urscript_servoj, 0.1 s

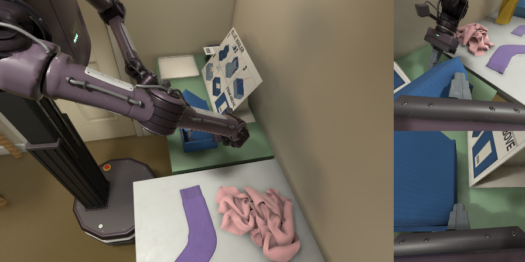R joints 63 8 -118 30 -26 46 -142, 565 -30 69, -8 66 -75, 99 13 0, 0. L joints 19 41 -81 105 18 -19 -149, 415 -24 155, 63 -62 -47, -72 -69 -7, 0. Torso joints 894. Base. Camera 350 -600 855, 12 59 -80, 99 -14 5
servoj([1.0974, 0.1340, -2.0606, 0.5218, -0.4466, 0.8068, -2.4788]) # right
rq_move(255) # right
servoj([0.3263, 0.7199, -1.4068, 1.8335, 0.3220, -0.3311, -2.6074]) # left
rq_move(255) # left
set_torso([0.894])
set_base([0.000, 0.000, 0.0000])

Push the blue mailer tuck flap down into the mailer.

servoj([1.0967, 0.1303, -2.0642, 0.5165, -0.4474, 0.8113, -2.4784]) # right
servoj([0.2851, 0.6706, -1.4444, 1.7122, 0.4747, -0.1558, -2.7159]) # left
set_base([0.000, 0.000, -0.0001])
